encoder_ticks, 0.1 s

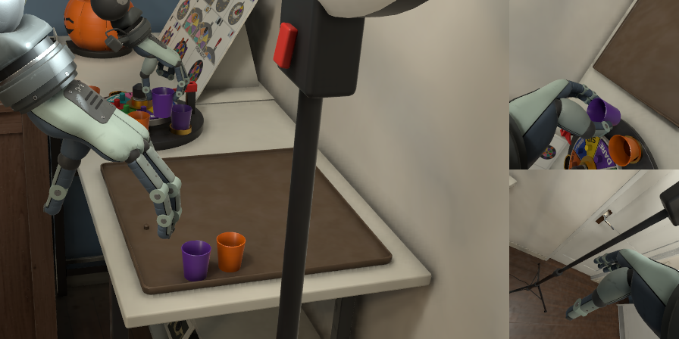R joints 156 -15 -73 107 -73 -24 -2, 425 -366 357, 0 0 -100, 100 0 0, 81, tips 13 -10 103, 18 89 104, 3 90 105, -11 90 102. L joints 159 25 -70 128 -41 4 -47, 305 499 121, 0 -1 -100, -96 -27 0, 35, tips 13 -14 104, 20 -62 105, 5 -63 105, -8 -36 47. Torso joints 702. Base. Camera 583 -974 707, -6 90 -44, 99 9 6
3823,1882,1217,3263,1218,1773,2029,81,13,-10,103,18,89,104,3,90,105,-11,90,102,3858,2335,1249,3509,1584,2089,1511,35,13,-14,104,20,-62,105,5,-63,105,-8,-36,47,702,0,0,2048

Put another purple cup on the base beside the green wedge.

3822,1882,1218,3265,1219,1774,2028,81,13,-10,103,18,89,104,3,90,105,-11,90,102,3824,2357,1095,3512,1436,2049,1435,21,13,-24,102,20,-58,105,5,-58,103,-8,-36,47,703,0,0,2048
